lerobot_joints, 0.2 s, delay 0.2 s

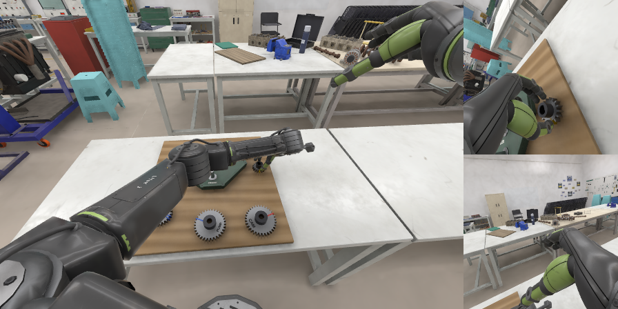R joints 97 38 -53 126 46 -92 108, 477 -69 480, 57 58 -58, 82 -41 39, 96, tips 15 -12 123, 21 106 124, 4 106 125, -13 107 122, -28 104 102. L joints 72 3 -80 58 31 -97 77, 607 76 46, -13 24 -96, -86 -50 -1, 40, tips 15 -19 125, 24 -74 125, 6 -75 125, -10 -40 66, -21 -39 60. Torso joints 392. Base. Camera 102 25 566, 69 23 -69, 32 -95 0
{"right_j1.pos": 96.8, "right_j2.pos": 37.9, "right_j3.pos": -52.5, "right_j4.pos": 126.0, "right_j5.pos": 45.7, "right_j6.pos": -92.2, "right_j7.pos": 107.8, "right_grip.pos": 100, "right_thumb_x.pos": 14.9, "right_thumb_y.pos": -12.0, "right_thumb_z.pos": 123.1, "right_index_x.pos": 21.1, "right_index_y.pos": 105.6, "right_index_z.pos": 124.2, "right_middle_x.pos": 3.9, "right_middle_y.pos": 106.3, "right_middle_z.pos": 125.3, "right_ring_x.pos": -12.5, "right_ring_y.pos": 106.7, "right_ring_z.pos": 121.6, "right_little_x.pos": -28.2, "right_little_y.pos": 104.4, "right_little_z.pos": 102.2, "left_j1.pos": 72.2, "left_j2.pos": 3.0, "left_j3.pos": -80.4, "left_j4.pos": 58.1, "left_j5.pos": 31.1, "left_j6.pos": -96.9, "left_j7.pos": 77.3, "left_grip.pos": 42, "left_thumb_x.pos": 15.1, "left_thumb_y.pos": -19.1, "left_thumb_z.pos": 124.5, "left_index_x.pos": 23.8, "left_index_y.pos": -73.8, "left_index_z.pos": 125.5, "left_middle_x.pos": 6.0, "left_middle_y.pos": -74.8, "left_middle_z.pos": 125.4, "left_ring_x.pos": -10.1, "left_ring_y.pos": -39.8, "left_ring_z.pos": 66.2, "left_little_x.pos": -21.0, "left_little_y.pos": -38.8, "left_little_z.pos": 59.8, "t1.pos": 392.2, "forward.pos": 0.0, "left.pos": 0.0, "turn_left.pos": 0.0}

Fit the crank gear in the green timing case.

{"right_j1.pos": 96.8, "right_j2.pos": 37.9, "right_j3.pos": -52.5, "right_j4.pos": 126.0, "right_j5.pos": 45.7, "right_j6.pos": -92.2, "right_j7.pos": 107.8, "right_grip.pos": 100, "right_thumb_x.pos": 14.9, "right_thumb_y.pos": -12.0, "right_thumb_z.pos": 123.1, "right_index_x.pos": 21.1, "right_index_y.pos": 105.6, "right_index_z.pos": 124.3, "right_middle_x.pos": 3.9, "right_middle_y.pos": 106.3, "right_middle_z.pos": 125.3, "right_ring_x.pos": -12.6, "right_ring_y.pos": 106.7, "right_ring_z.pos": 121.6, "right_little_x.pos": -28.2, "right_little_y.pos": 104.3, "right_little_z.pos": 102.2, "left_j1.pos": 72.3, "left_j2.pos": 3.1, "left_j3.pos": -80.3, "left_j4.pos": 58.2, "left_j5.pos": 31.1, "left_j6.pos": -96.9, "left_j7.pos": 77.2, "left_grip.pos": 40, "left_thumb_x.pos": 15.1, "left_thumb_y.pos": -21.7, "left_thumb_z.pos": 124.5, "left_index_x.pos": 23.8, "left_index_y.pos": -71.3, "left_index_z.pos": 125.5, "left_middle_x.pos": 6.0, "left_middle_y.pos": -72.2, "left_middle_z.pos": 125.4, "left_ring_x.pos": -10.2, "left_ring_y.pos": -39.8, "left_ring_z.pos": 66.0, "left_little_x.pos": -21.4, "left_little_y.pos": -38.1, "left_little_z.pos": 60.5, "t1.pos": 392.2, "forward.pos": -0.1, "left.pos": -0.1, "turn_left.pos": 0.0}
